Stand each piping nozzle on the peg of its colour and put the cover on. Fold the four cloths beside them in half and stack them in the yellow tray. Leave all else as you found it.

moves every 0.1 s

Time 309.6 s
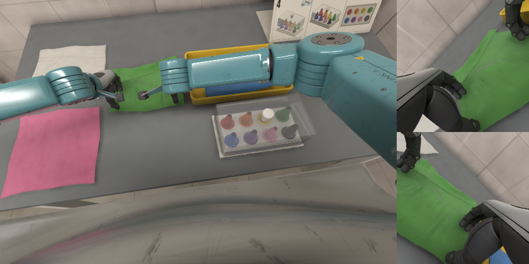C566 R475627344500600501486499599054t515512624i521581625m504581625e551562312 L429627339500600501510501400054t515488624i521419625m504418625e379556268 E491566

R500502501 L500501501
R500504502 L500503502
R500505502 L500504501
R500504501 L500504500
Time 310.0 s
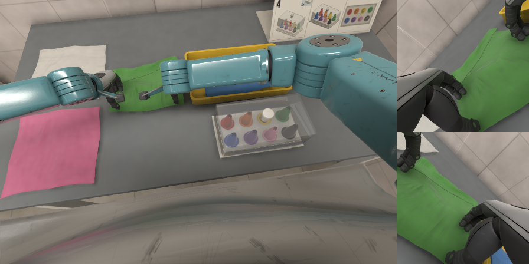C566 R475628345500600501486499599054t515512624i521581625m504581625e551563312 L429628339500600501510501400054t515488624i521419625m504418625e379556268 E491566

R500504500 L500504500
R500504500 L500505500
R500504500 L500505500
R500505500 L500504500
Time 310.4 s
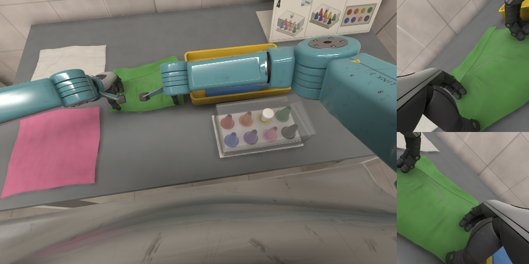C566 R475629345499600501486499599055t515512624i521581625m504581625e550563311 L429629339500600501510501400054t515488624i521419625m504418625e379557268 E491566

L500504500
L500505500t501500500
Lm499500500
Rt501501500
hold
Lm500500501
hold
Lt502499500
Rt501504500i500497500m500497500 Lt502497500i500503500m500503500
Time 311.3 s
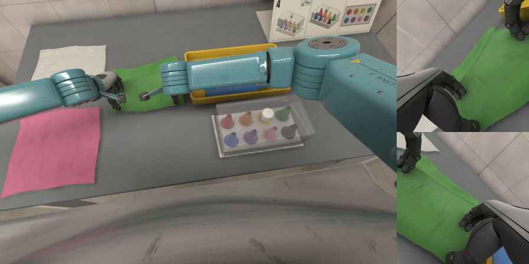C566 R475629345499600501486499599055t515512624i521581625m504581625e550564311 L429629340500600501510501400054t514488624i521419625m504419625e380557268 E491566

Rt500505500i500495500m500495500 Lt501495500i500505500m500505500
Li500505500
Ri500495500m500495500 L499504499i500505500
R501504500i500496500m500495500 Lt501499500i500505500m501500500
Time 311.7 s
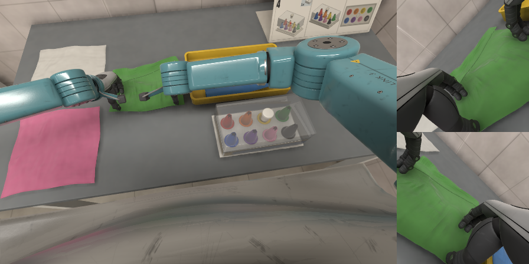C566 R475629345499600501486499599051t514512624i521576625m504579625e550564311 L429629340500600501510501400051t514488624i521424625m504420625e380557268 E491566

Rt501501500i500496500m500495500 Li500505500
Ri500496500m500495500 Li500505500m500499500
Ri500496500m500494500 Li500505500
Ri500496500 Li500505500
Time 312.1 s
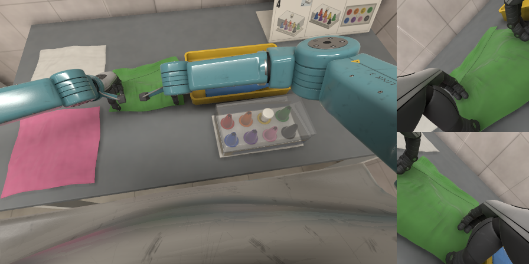C566 R475629345499600502485498599047t515511624i521571625m504577626e550564311 L429629339500600501510501400048t515488624i521430625m504420625e380557268 E491566

Ri500496500m500499499 Li500505500
Ri500496500 Li500505500
Ri500496500 L500505499i500506500
Ri500496500 Li500504499
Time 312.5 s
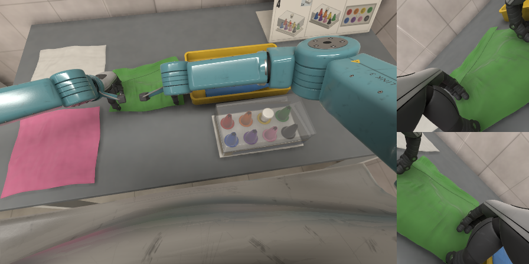C566 R475629345499600501485499599044t515512624i521566625m504576625e550564311 L429629340500600502510502401048t514489624i521432626m504420625e379558268 E491566

Ri500496500 Lt501486499i500509497m500504499
Ri500496500 Lt502473496i499516495m500509499
R500505500i500495500 L499504499t504464492i499520493m500512498
Ri500495500 Lt504466491i499515494m500511497
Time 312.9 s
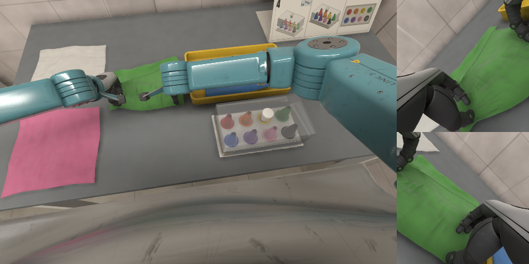C566 R475629345499600501486499599043t515511624i521562626m504576625e550564311 L429630339500600501510501400009t516463620i520450620m504428624e379558268 E491566

Ri500495500m500501501 Lt502478493i500512496m500511498
Ri500494500 L500502499i500510497m500510498
R500500500t501504500i500498499 L500500500t499513506i501490505m500497503
Rt501508500i500496499m500498500 Lt499508505i500494504m500500503
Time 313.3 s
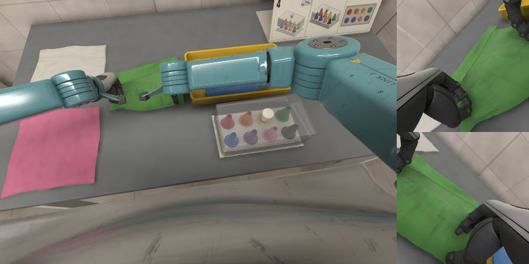C566 R475629345499600501486499599040t515513624i521558625m504577626e550563311 L429630339500600501510501400006t516463622i521449623m504434623e380558268 E491566

Lt499505504i500496504m500500503
Rt500505500i500497499m500497499 Lt500499502i500500502m500503501
Rt500504500m500497500 Lt500497501i500503501m500504500
Rt500505499i500497499m500497499 Lt500496500i500504500m500505500
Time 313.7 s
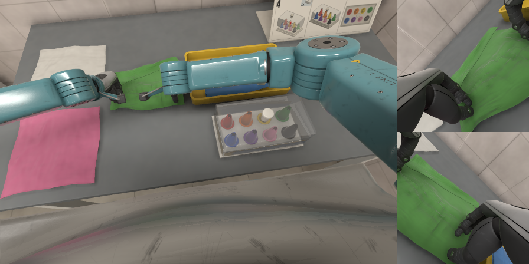C566 R475629345499600501486499599032t516518624i521555624m504574625e550564311 L429629340500600501510501400007t515464625i521448626m504435625e380557268 E491566

Rt501517497i499490497m500493499 Lt500495500i500505499m500505500
Rt502528492i499483493m501490497 Lt500494500m500505500
Rt499500501i500503502m500499501 Lt500499500m500506500
Rt499496503i501505504m500498502 Lt500499499m500506500
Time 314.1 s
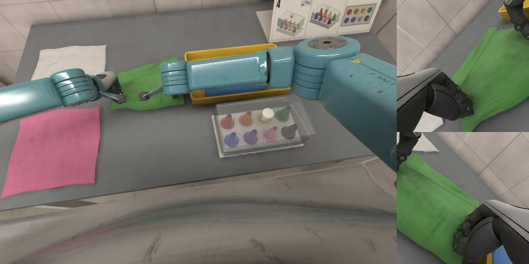C566 R475629346499600501486499599011t516532622i521549623m504567624e550564311 L429629339500600501510501400001t515462625i521451625m504442626e379557268 E491566

Rt499496503i500504503m500499502 Lm500506500
Rt500503501m500495500 Lm500507499
Rt500500501i500503500m500498499 Lt500494499m500501499
R500500500t500493500i500520501m500505500 L499503499t500501500i500493502m500494500
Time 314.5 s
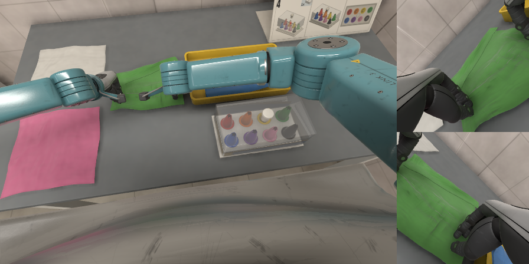C566 R475629345499600501486499599013t515530625i521552625m504564625e550564311 L429629340500600501510501400000t515463625i521452625m504444626e380557268 E491566

R500499500t500485500i500524501m500512500 Lt500515500i501481503m500484500
Rt500478499i500525500m500516500 L498501500t500525500i500470501m500479500
R500498501t500486499 L499500501t500526500i500470499m500481500
R500497500t500494500i500508499 L499499502500499500500t500522498i499470496m500484499
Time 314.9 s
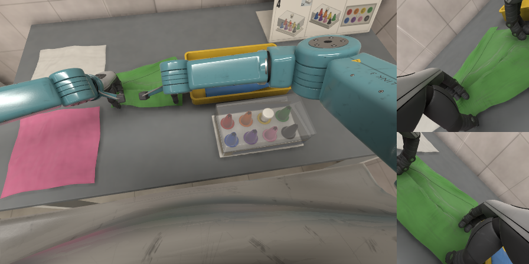C566 R475628346499600501486499599054t515511624i521579626m504580625e550563311 L429629340500600501510501400045t515485625i521426626m504422626e379557268 E491566

R499497500 L499498503t500507499i499478495m500493500
R500497500t500501500 L500497502t500501500i499486496m500498500
R500497500t500501500 L500497502
R500498500 L500497502t500498500i500497499
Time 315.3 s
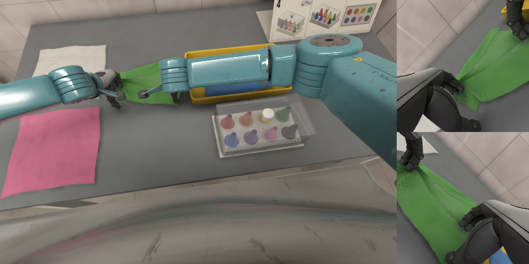C566 R475627345500600501486499599054t515512624i521581625m504581625e551563312 L429628340500600501510501401060t515489624i520410622m504417626e380557268 E491566

R500498500 L499497502i500501501m501502500
L499498501501499500500i500503502
R500500500501500500500 L499499501i500505502
L500501501i501505502
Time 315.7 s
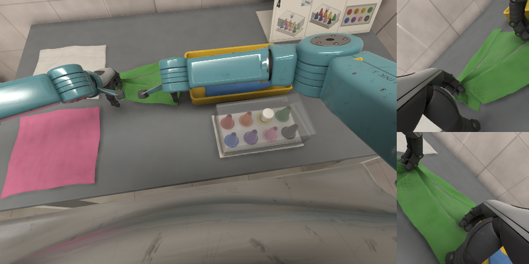C566 R475627346500600502486498599054t515512624i521581625m504581625e551563312 L429627341500600502511502401057t515488624i520412623m504419626e379557268 E491566

R499502500 L500502501i501505502
R500502500 L500502500i500505502
R500502500 L500502499
Li500502500
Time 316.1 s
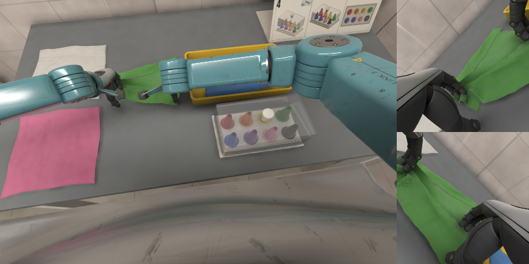C566 R475627346500600502486498599054t515512624i521581625m504581625e550563311 L429628341500600502511502401054t515488624i521418626m505419626e380557268 E491566

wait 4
R500501500 L500501501
R500502500 L500502501
R500503500 L500503500
R500504500 L500504500
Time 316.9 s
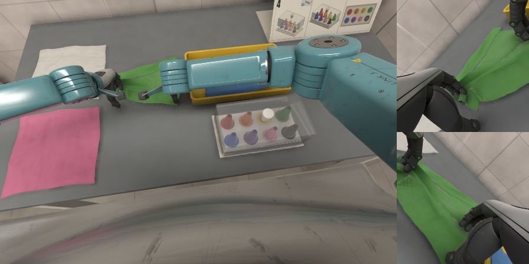C566 R475628346499600502486498599054t515512624i521581625m504581625e550563311 L429629341500600502511502401054t515488624i521419625m505419626e380557268 E491566

R500504500 L500504500
R500503500 L500504500
R500503500 Lm499499499
R500504500 L501503499
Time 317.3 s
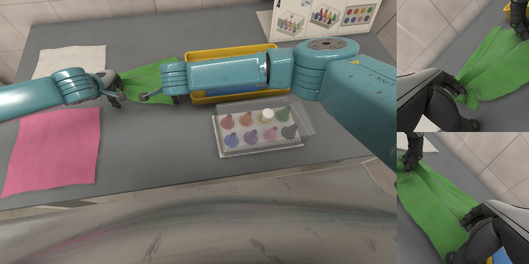C566 R475629346499600502486498599054t515512624i521581625m504581625e550564311 L428629342500600502512502401054t515488624i521419625m504419625e380558268 E491566

hold
Rt501501500
hold
L500504500t500500501
Lm501501501
Li500501501
L500504499
hold
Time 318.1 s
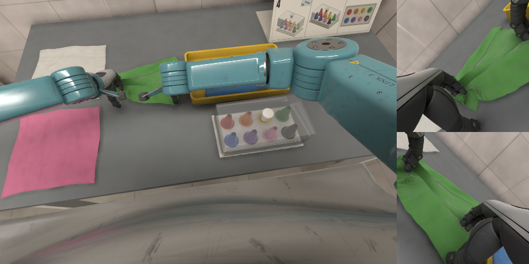C566 R475629346499600502486498599054t515512624i521581625m504581625e550564311 L428629342500600502511502401054t515488625i521419626m504418626e380558269 E491566

Rt501501501
Rt501502500i500498500m500499500
Rt501505500i500495500m500495500 Lm500501499
Li500500499
Ri500495500m500495500 Lt501500499
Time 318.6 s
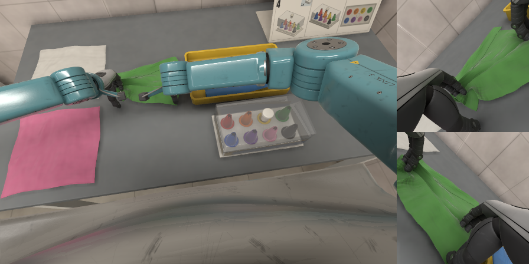C566 R475629346499600501486499599049t514513624i521577625m504577625e550564311 L428629342500600502512502401053t515487625i521419625m504419625e380558269 E491566

R501503501t501505500i500496500m500495500
Ri500496500m500495500 Lt501501499
Rt501500500i500496500m500495500
Ri500496500m500495500
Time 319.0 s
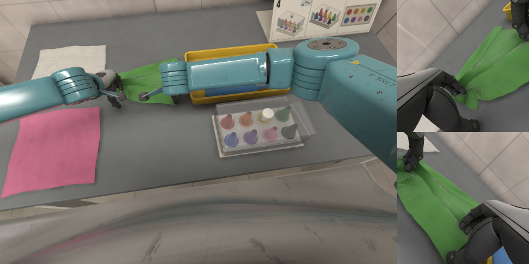C566 R475629345499600501486499599045t515513624i521572625m504573625e550564311 L428629342500600502511502401054t515488624i521419625m504419625e380558269 E491566

Ri500496500m500495500
Ri500496500m500495500 Lt501500501
Ri500496500m500495500 Lm500500501
Ri500496500m500495500 Li501500501
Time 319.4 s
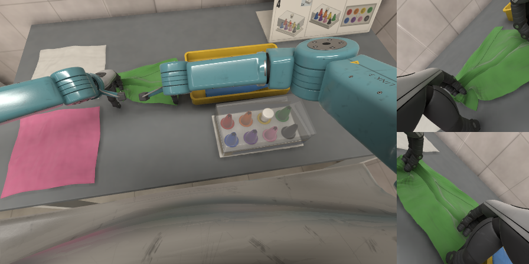C566 R475629346499600502486498599040t515512624i521568625m504567625e550564311 L429629342500600502511502401054t515488624i521419625m504419625e380558269 E491566

R500504500i500496500m500495500
Ri500496500m500495500 Lm500499500
Ri500496500m500495500
Ri500496500m500495500
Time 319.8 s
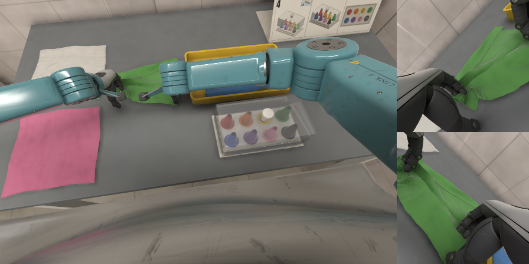C566 R475629346499600502486498599036t515512624i521563625m504563626e550564311 L428629342500600502511502401054t515488624i521419626m504419625e380558269 E491566

Ri500496500m500494499
Ri500495500m500499499
R501504499i500495500
Ri500495500 Li500499500
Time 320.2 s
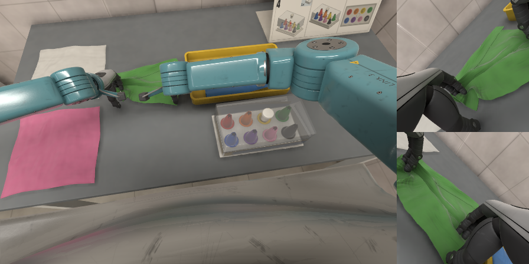C566 R475629346499600502486498599032t515512624i521557626m504561625e550564311 L428629342500600502512502401054t515488624i522419626m504418625e380558269 E491566

Ri500495500
Ri500494499
Rt500502500i500493499
Rt500507500 Lt501501500i500500499
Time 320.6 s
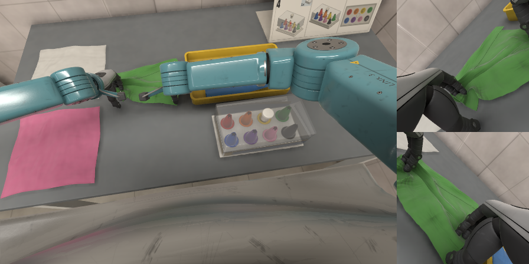C566 R475629346499600502486498599030t515512624i521553626m504561625e550564311 L428629342500600502511502401054t515488624i521419626m504418625e380558268 E491566

Rt501520498i499490496m500496499 Lm500501500
Rt502532494i498484492m500491497
Rt503538490i498481490m500489496 Li499500500
R501503502t503531490i498486493m501490496
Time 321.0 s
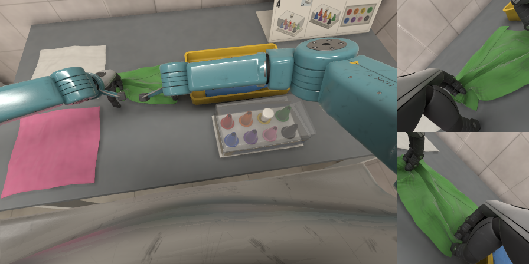C566 R475629345499600502486498599003t515529623i520543622m504552622e550564311 L428629342500600502511502401054t515488624i521419625m504418625e380558269 E491566

Ri498486494m501493498
R500503501t503526490i498485492m500495499
Rt504527490i498484491m500495499 Li500500501
Rt505528490m500494499
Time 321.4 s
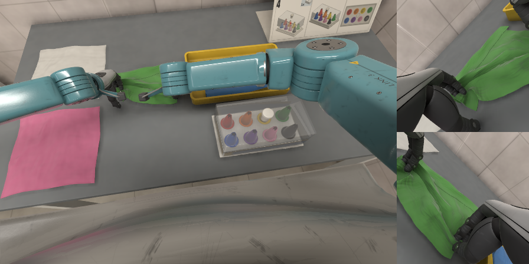C566 R475629346499600502486498599000t513531622i520542622m504547622e550564311 L428629342500600502511502401054t515488624i521419625m504419625e380558269 E491566

Rm500493498
Rt505528489
Rt505529489m501493497
hold
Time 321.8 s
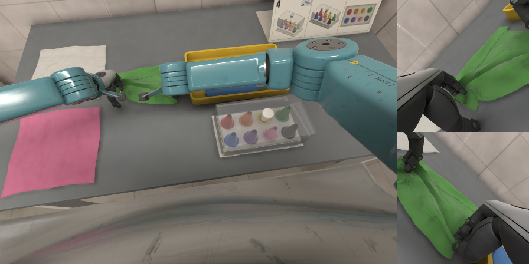C566 R475629346499600502486498599000t513532623i520542623m503546622e550564311 L429629342500600503511502401054t515488624i521419626m504419625e380558269 E491566

Rm502493497
hold
hold
hold
L500503499498500500500
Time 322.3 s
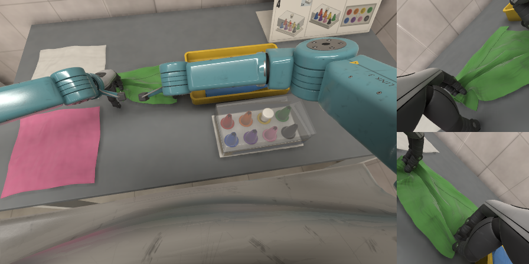C566 R475629346499600502486498599000t513532623i520543623m507546623e550564311 L428629342500600503511502401054t515488624i521419626m504419625e380558269 E491566

L500503498497500500500
L499503498497500501500i500500499
L499503497497500501500t499500500m501501499
L498503496497500500500
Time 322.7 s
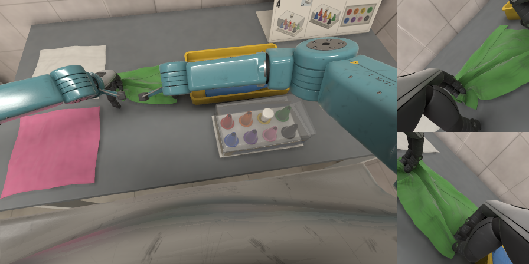C566 R475629346499600502486498599000t513532623i520543623m507546623e550564311 L428629341500600500511500401055t516488624i521417625m504418625e380557269 E491566

L497503494497500500500i500502500
L497503492
L496503491i500503500
L496503491i499504501
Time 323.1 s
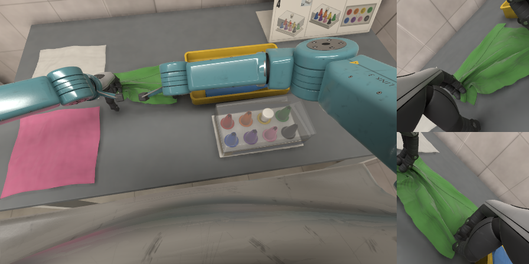C566 R475629346499600502486498599000t513532623i520543623m507546623e550564311 L428629338500600498511498401055t515488624i522416625m505419625e379557267 E491566

L496503491i499505501m499500501
L496503491
L495504491i499506500
L495504491i499506500
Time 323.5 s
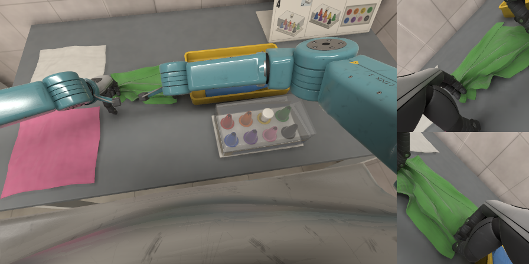C566 R475629346499600502486498599000t513532623i520543623m507546623e550564311 L427629335500600499511499401055t515488624i521418626m504418626e377557265 E491566

L495504491
L495504491i499504499m500502500
L495504492
L496504493m500503500
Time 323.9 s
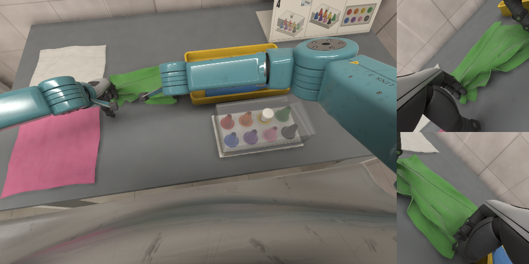C566 R475629346499600502486498599000t513532623i520543623m507546623e550564311 L425629332500600499511499401054t515488624i521420625m504417626e375557263 E491566

L497504495
hold
Li499501500
Lm500504499
hold
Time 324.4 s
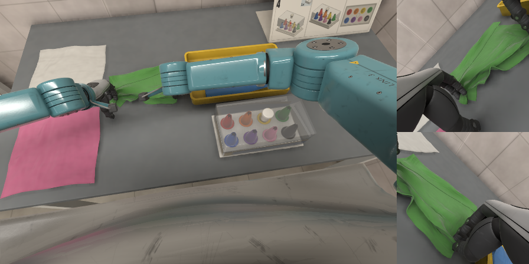C566 R475629346499600502486498599000t513532623i520543623m507546623e550564311 L425629332500600499511499401054t515488624i521420625m504418625e375557262 E491566

L497502498i499500500
L497499498
L497494499500499500500m500501500
L498490500502499500500
